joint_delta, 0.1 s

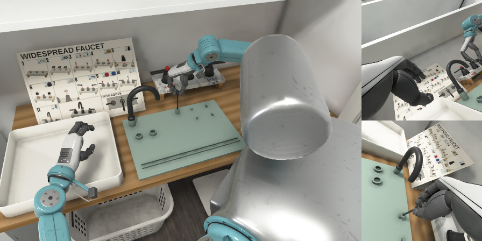R joints 93 65 -69 118 70 -74 40, 527 -264 127, 0 0 -100, 97 24 0, 8, tips 16 34 125, 21 57 126, 4 57 126. L joints 48 42 -34 98 126 -29 -57, 588 109 148, 35 -78 -52, -37 39 -84, 40, tips 15 -19 124, 21 -75 125, 4 -74 125. Torso joints 231. Base. Camera 81 375 709, 40 -60 -69, -82 -57 2

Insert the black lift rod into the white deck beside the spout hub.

R500500500500500500500492t500503500i500497500m500499500 L500500500500500500500501t500501500i500500500m500500500 B500500500
